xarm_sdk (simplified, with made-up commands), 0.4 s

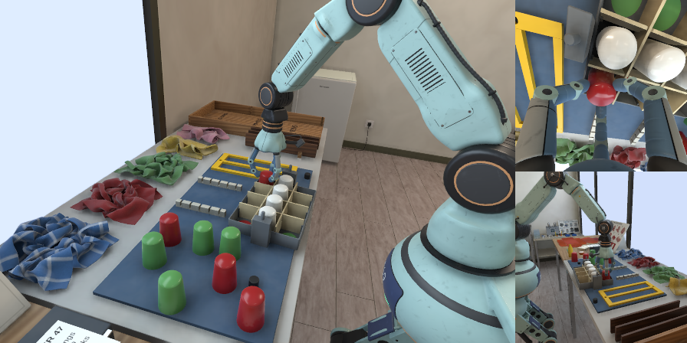R 422 -255 882, 0 0 -100, 30 95 0, 39, tips 0 -27 146, 24 14 146, -24 14 146. Base. Camera 265 562 1331, 20 -86 -47, -96 -26 8
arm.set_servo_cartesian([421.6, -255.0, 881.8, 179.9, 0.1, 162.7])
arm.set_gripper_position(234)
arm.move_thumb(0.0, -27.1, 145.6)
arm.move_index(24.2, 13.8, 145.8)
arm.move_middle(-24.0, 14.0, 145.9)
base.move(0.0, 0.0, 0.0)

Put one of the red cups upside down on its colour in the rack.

arm.set_servo_cartesian([421.3, -255.0, 882.3, 179.9, 0.1, 162.7])
arm.set_gripper_position(286)
arm.move_thumb(0.0, -32.2, 145.7)
arm.move_index(27.4, 15.6, 145.8)
arm.move_middle(-27.1, 16.0, 145.9)
base.move(0.0, -0.2, 0.0)
